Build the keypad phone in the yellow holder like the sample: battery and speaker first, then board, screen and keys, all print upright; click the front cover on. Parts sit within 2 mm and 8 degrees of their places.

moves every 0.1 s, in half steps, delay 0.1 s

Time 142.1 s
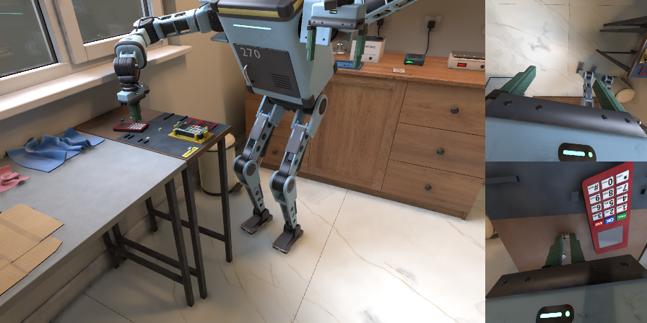C531 R387629550500600499467499406015e393555626 L551552447501600500425501566110e621502478

hold
hold
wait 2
R503486497500498500500
R509472494500490500500
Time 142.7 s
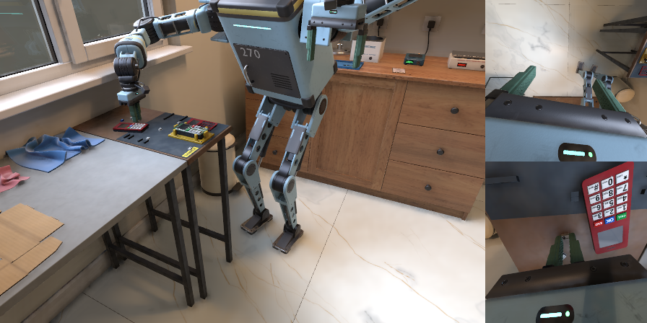C531 R388629550500600499467499406013e393556626 L551552447501600500425501566110e621502478

R533462482500468500500
R558458469500442500500
R574458459500422500500e493486465
R578464456500412500500e493486456
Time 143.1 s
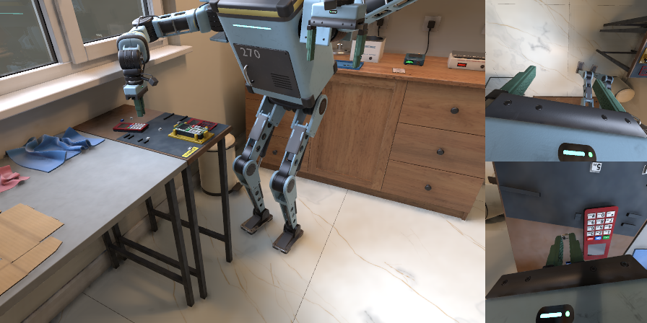C531 R396620546499600499497499400013e392554624 L551552447501600500425501566110e621502478

R576472458500408500500e496492450
R575480461502406500500e497496447
R571488462502406500500e500500442
R571496462500406498500e504502441
